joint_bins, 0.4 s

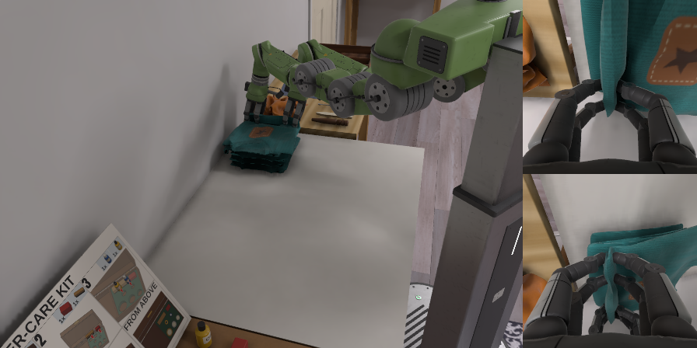R joints -19 47 17 40 158 119 34, 641 86 82, 0 34 -94, -62 74 27, 4, tips 18 -10 144, 18 10 144, -18 11 144, -18 -8 143. L joints -5 66 7 19 22 -100 -15, 752 173 84, 16 13 -98, -62 78 0, 3, tips 18 10 143, 18 -9 144, -18 -9 144, -18 10 144. Torso joints 633. Base. Camera -579 984 916, 70 -43 -57, -56 -83 -5

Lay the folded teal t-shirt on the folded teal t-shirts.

129 128 129 128 127 130 126 49 128 99 141 128 167 149 128 166 148 128 90 148 127 136 120 125 126 131 129 51 128 157 142 128 89 149 128 89 149 128 166 149 128 128 128 128
